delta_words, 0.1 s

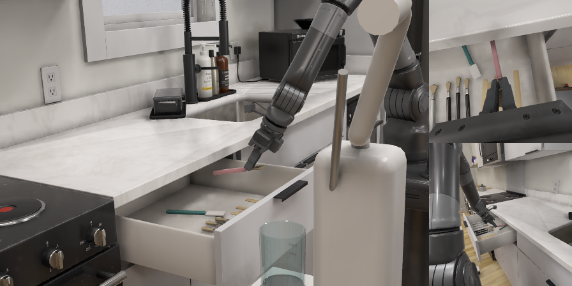R 81 451 1540, -46 86 23, 44 0 90, 8. Camera 574, -1 24 97, 100 4 0

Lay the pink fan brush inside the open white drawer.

R left 41 down 38 away 25 tipaway 2 cw 4 tipleft 5 close 8
